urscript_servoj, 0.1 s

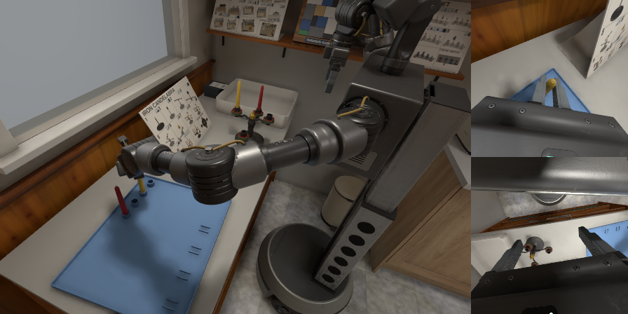R joints 153 3 -84 124 -47 52 -138, 210 15 462, 0 0 -100, -26 97 0, 110. L joints 84 61 -102 69 -30 18 -104, 683 493 150, 60 -37 -71, -53 -85 0, 14. Torso joints 765. Base. Camera 73 863 766, 37 -67 -64, -84 -54 8
servoj([2.6728, 0.0570, -1.4592, 2.1690, -0.8172, 0.9130, -2.4099]) # right
rq_move(0) # right
servoj([1.4635, 1.0561, -1.7766, 1.1972, -0.5189, 0.3220, -1.8227]) # left
rq_move(223) # left
set_torso([0.765])
set_base([0.000, 0.000, 0.0000])

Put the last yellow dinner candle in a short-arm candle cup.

servoj([1.5303, 1.0826, -1.7663, 1.2713, -0.5858, 0.3045, -1.8140]) # left
rq_move(238) # left
set_base([0.000, 0.000, 0.0003])
